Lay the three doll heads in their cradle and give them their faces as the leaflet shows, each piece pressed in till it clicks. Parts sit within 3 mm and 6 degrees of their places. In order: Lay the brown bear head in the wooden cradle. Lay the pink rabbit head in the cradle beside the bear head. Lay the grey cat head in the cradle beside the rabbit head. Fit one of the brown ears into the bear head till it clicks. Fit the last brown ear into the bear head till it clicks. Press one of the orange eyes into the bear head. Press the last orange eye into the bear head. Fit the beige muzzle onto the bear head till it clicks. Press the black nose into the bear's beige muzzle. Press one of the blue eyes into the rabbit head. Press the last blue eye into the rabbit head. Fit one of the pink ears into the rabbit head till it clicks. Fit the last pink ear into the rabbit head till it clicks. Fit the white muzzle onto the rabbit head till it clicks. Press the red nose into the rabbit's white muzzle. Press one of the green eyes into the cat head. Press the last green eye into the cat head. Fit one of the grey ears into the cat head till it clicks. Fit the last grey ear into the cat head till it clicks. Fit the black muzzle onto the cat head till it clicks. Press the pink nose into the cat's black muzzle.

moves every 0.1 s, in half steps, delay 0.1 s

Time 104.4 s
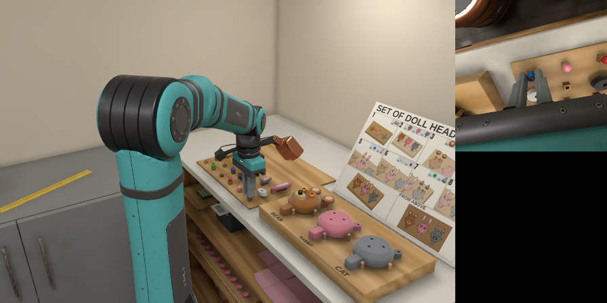C524 R514655524500600500453500588014

R518446479
R538446459
R562446437
R576450421
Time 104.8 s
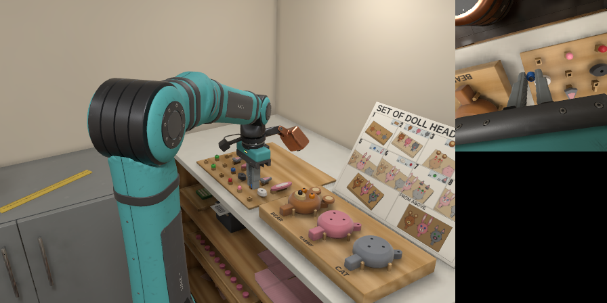C524 R520645518500600500453500588014

R583450413
R587452411
R587452411
R587456411
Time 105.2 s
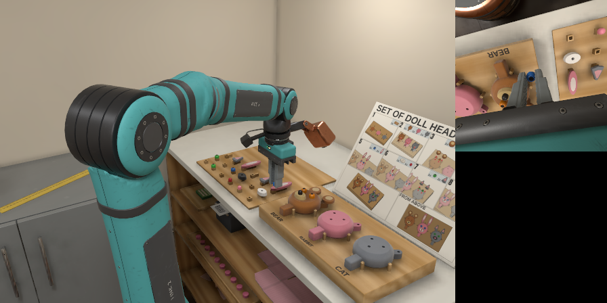C524 R535637502499600501453499588014

R588470407
R591486407
R592500405
R591506407
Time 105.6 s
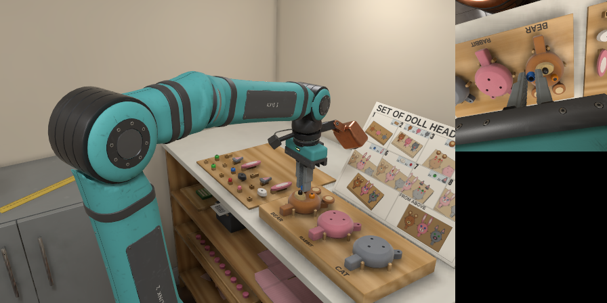C524 R552633486499600501453499588014

R588510410
R583512416
R563516436
R539516457
